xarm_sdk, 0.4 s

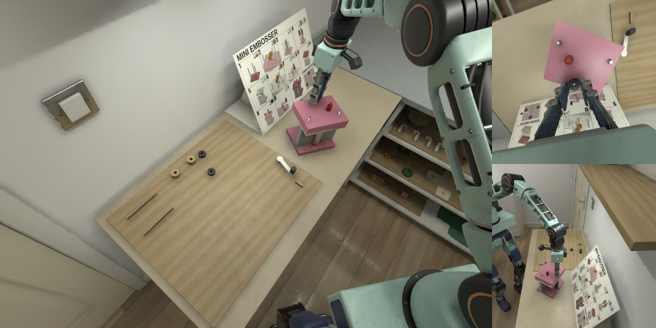R 668 -15 174, 0 0 -100, -65 76 0, 27. Base. Camera 68 356 743, 54 -14 -83, -18 -98 4
arm.set_servo_cartesian([668.4, -15.3, 174.3, -180.0, 0.0, -139.4])
arm.set_gripper_position(167)
base.move(0.0, 0.0, 0.0)

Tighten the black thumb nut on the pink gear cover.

arm.set_servo_cartesian([667.9, -16.7, 174.3, -180.1, -0.5, -144.9])
arm.set_gripper_position(249)
